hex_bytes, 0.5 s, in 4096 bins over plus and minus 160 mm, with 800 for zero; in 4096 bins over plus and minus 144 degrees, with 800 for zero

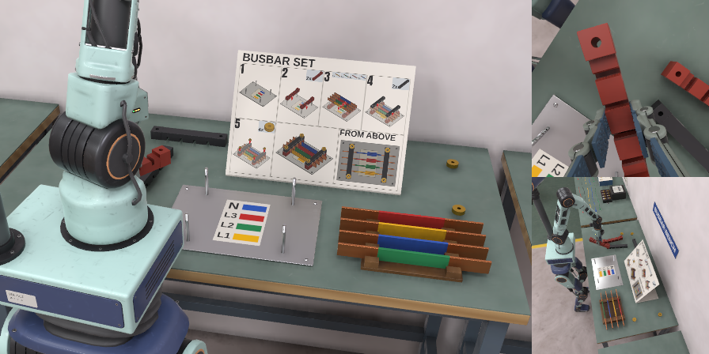R -267 736 1145, -2 100 0, -70 -1 72, 27. Base. Camera 860, 2 55 84, 100 -3 0

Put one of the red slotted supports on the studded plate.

4263988277FE7FB650E15800800800
